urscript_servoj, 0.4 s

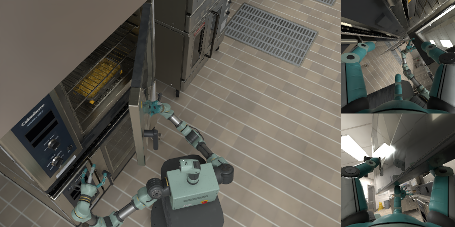R joints 69 -14 -35 54 -32 75 -140, 508 169 1094, -32 51 80, 19 86 -47, 92, tips 0 -53 146, 46 27 147, -49 25 146. L joints 146 124 -63 107 -85 107 -56, 177 539 1031, 92 -39 0, -4 -11 99, 111, tips 0 64 147, 55 -32 147, -56 -32 147. Torso joints 88. Camera -584 309 2709, 52 -14 -84, -22 -97 2
servoj([1.1962, -0.2369, -0.6098, 0.9468, -0.5513, 1.3152, -2.4349]) # right
rq_move(90) # right
set_thumb([0.000, -0.053, 0.146]) # right
set_index([0.046, 0.027, 0.147]) # right
set_middle([-0.049, 0.025, 0.146]) # right
servoj([2.5425, 2.1560, -1.1034, 1.8614, -1.4796, 1.8662, -0.9845]) # left
rq_move(55) # left
set_thumb([0.000, 0.064, 0.147]) # left
set_index([0.055, -0.032, 0.147]) # left
set_middle([-0.056, -0.032, 0.147]) # left
set_torso([0.088])

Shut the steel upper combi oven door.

servoj([1.1334, -0.1195, -0.7013, 1.1437, -0.5519, 1.0798, -2.1876]) # right
rq_move(112) # right
set_thumb([0.000, -0.034, 0.147]) # right
set_index([0.045, 0.026, 0.146]) # right
set_middle([-0.046, 0.027, 0.146]) # right
servoj([2.5421, 2.1565, -1.1055, 1.8600, -1.4800, 1.8655, -0.9863]) # left
set_middle([-0.055, -0.032, 0.146]) # left
